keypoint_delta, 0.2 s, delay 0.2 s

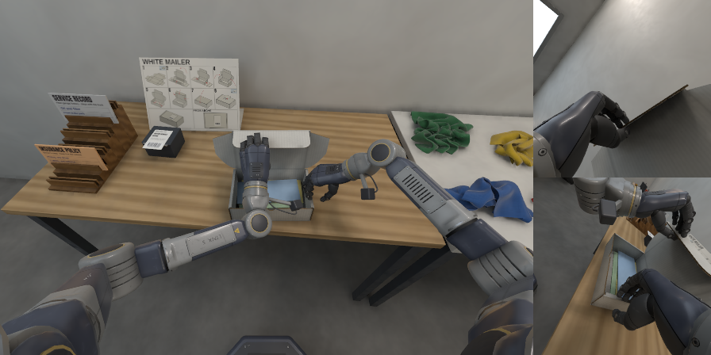R 154 571 419, -8 100 3, -96 -8 27, 22, tips 15 28 124, 21 66 126, 4 65 125, -13 66 122, -28 69 109. L -13 432 506, 0 25 97, 0 97 -25, 3, tips 15 -37 124, 21 -56 126, 3 -56 125, -13 -55 122, -27 -54 110. Base. Head 0 49. Camera 1439, 0 75 66, 100 0 0

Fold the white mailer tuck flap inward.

R500505500506501497497501499t500500500i500500500m499505503r500500500l500500500 L500465502500563470500518500t500512500i499484499m501484499r500485500l500486500 B500500500
